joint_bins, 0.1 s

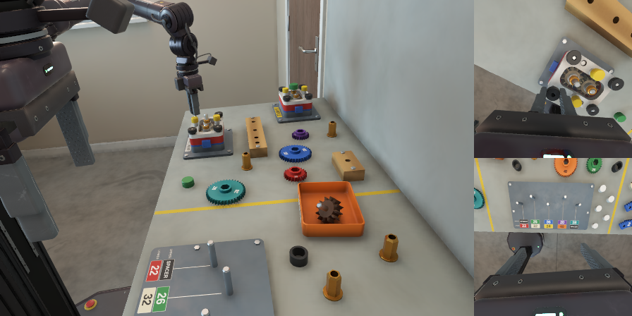R joints 14 136 -9 117 -74 43 113, 340 -436 314, 0 0 -100, 0 -100 0, 110. L joints 111 60 -121 108 -75 6 155, 448 299 105, 0 0 -100, 32 -95 0, 26. Torso joints 770. Base. Camera 483 -712 470, 8 87 -49, 99 -14 -9

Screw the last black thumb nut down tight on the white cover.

128 128 128 128 128 128 128 255 128 128 128 128 128 128 128 40 128 128 128 128
